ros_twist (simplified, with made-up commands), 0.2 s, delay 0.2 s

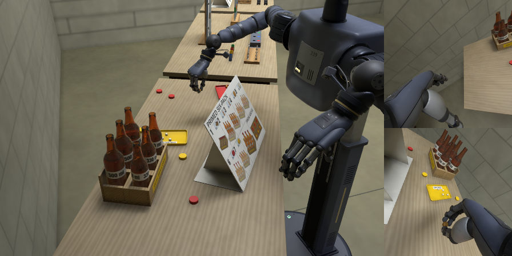R 324 -483 153, -1 0 -100, 93 36 -1, 7, tips 15 36 124, 24 59 125, 7 56 124, -10 43 56, -22 42 51. L 403 412 401, 0 0 -100, -100 0 0, 96, tips 15 12 123, 21 -106 124, 4 -106 125, -13 -107 122, -28 -104 102. Base. Camera 848 918 903, -27 -79 -54, -94 34 -2

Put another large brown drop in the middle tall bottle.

right_twist: {linear: {x: 0.204, y: 0.169, z: 0.095}, angular: {x: 0.03, y: 0.02, z: -0.12}}
right_gripper: {position: 0.000}
right_thumb: {thumb_x: 0.000, thumb_y: 0.000, thumb_z: 0.000}
right_index: {index_x: 0.000, index_y: 0.000, index_z: 0.000}
right_middle: {middle_x: 0.000, middle_y: 0.000, middle_z: 0.000}
right_ring: {ring_x: 0.000, ring_y: 0.000, ring_z: 0.000}
right_little: {little_x: 0.000, little_y: 0.000, little_z: 0.000}
left_twist: {linear: {x: 0.000, y: 0.000, z: 0.000}, angular: {x: 0.00, y: 0.00, z: 0.00}}
left_gripper: {position: 0.096}
left_thumb: {thumb_x: 0.000, thumb_y: 0.000, thumb_z: 0.000}
left_index: {index_x: 0.000, index_y: 0.000, index_z: 0.000}
left_middle: {middle_x: 0.000, middle_y: 0.000, middle_z: 0.000}
left_ring: {ring_x: 0.000, ring_y: 0.000, ring_z: 0.000}
left_little: {little_x: 0.000, little_y: 0.000, little_z: 0.000}
cmd_vel: {linear: {x: 0.000, y: 0.000}, angular: {z: 0.00}}
